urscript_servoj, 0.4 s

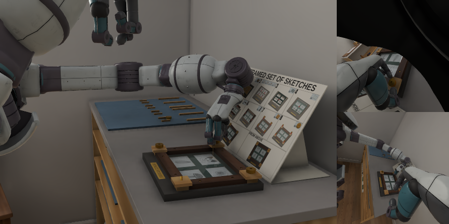R joints 140 98 -44 120 132 -103 -4, 342 -444 384, 0 0 -100, 71 71 0, 16, tips 24 32 133, 26 84 135, 8 55 93. L joints 123 10 -81 65 122 -94 -85, 754 -126 42, -1 -1 -100, 80 60 -2, 19, tips 24 -30 133, 25 -85 135, 9 -54 86. Torso joints 281. Base. Camera 167 -1109 427, 38 89 -24, 92 -39 0
servoj([2.4470, 1.7104, -0.7709, 2.0902, 2.3047, -1.7998, -0.0632]) # right
rq_move(220) # right
set_thumb([0.024, 0.032, 0.133]) # right
set_index([0.026, 0.084, 0.135]) # right
set_middle([0.008, 0.055, 0.093]) # right
servoj([2.1473, 0.1831, -1.4160, 1.1368, 2.1270, -1.6449, -1.4892]) # left
rq_move(215) # left
set_thumb([0.024, -0.030, 0.133]) # left
set_index([0.025, -0.085, 0.135]) # left
set_middle([0.009, -0.054, 0.086]) # left
set_torso([0.281])
set_base([0.000, 0.000, 0.0000])

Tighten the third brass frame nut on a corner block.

servoj([2.4467, 1.7116, -0.7715, 2.0926, 2.3050, -1.7982, -0.0629]) # right
set_middle([0.009, 0.055, 0.093]) # right
servoj([2.1482, 0.2976, -1.4238, 1.3057, 2.0802, -1.3839, -1.1228]) # left
rq_move(218) # left
set_thumb([0.024, -0.032, 0.133]) # left
set_index([0.025, -0.084, 0.135]) # left
set_middle([0.009, -0.054, 0.092]) # left
set_torso([0.282])
set_base([0.000, 0.000, 0.0004])
